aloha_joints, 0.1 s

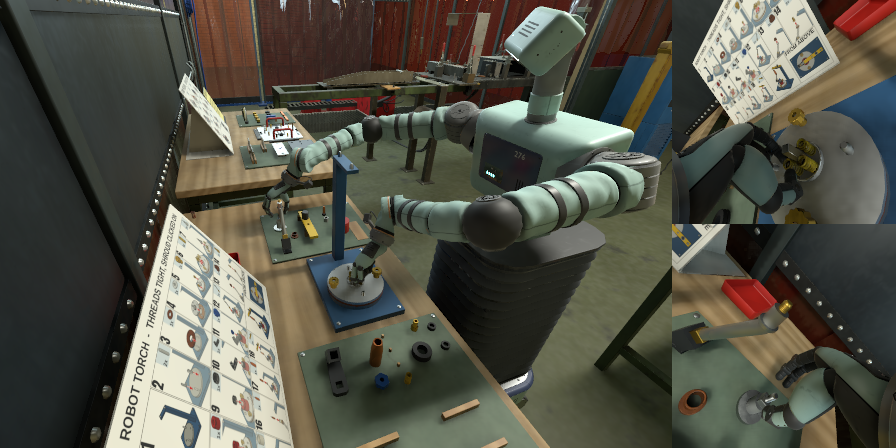R joints 65 61 -61 69 78 -53 45, 666 -362 69, 1 0 -100, 100 -3 1, 34, tips 12 16 104, 20 62 105, 5 62 105. L joints 94 25 -97 94 86 -107 162, 512 20 50, 2 1 -100, -86 -52 -2, 5, tips 16 -26 91, 16 -48 92, 6 -37 53. Torso joints 212. Base. Camera 781 569 624, -28 -79 -55, -95 32 1
[1.642, 0.435, -1.685, 1.635, 1.507, -1.864, 2.826, 0.06, 0.016, -0.026, 0.091, 0.016, -0.048, 0.092, 0.006, -0.037, 0.053, 1.142, 1.062, -1.058, 1.204, 1.353, -0.931, 0.793, 0.42, 0.012, 0.016, 0.104, 0.020, 0.062, 0.105, 0.005, 0.062, 0.105, 0.212, 0.000, 0.000, 0.000]

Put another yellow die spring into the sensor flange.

[1.646, 0.440, -1.684, 1.642, 1.512, -1.867, 2.828, 0.10, 0.016, -0.023, 0.091, 0.016, -0.051, 0.092, 0.006, -0.037, 0.053, 1.112, 1.035, -1.054, 1.161, 1.363, -0.872, 0.695, 0.42, 0.012, 0.015, 0.105, 0.021, 0.062, 0.105, 0.005, 0.063, 0.105, 0.212, 0.000, 0.000, 0.000]
